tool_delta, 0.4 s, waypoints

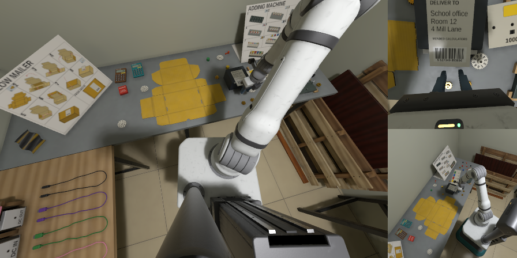R 308 642 498, -6 99 13, 93 1 37, 29. Base. Camera 696, 0 93 36, 100 0 0

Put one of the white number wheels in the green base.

R504540507508501449500
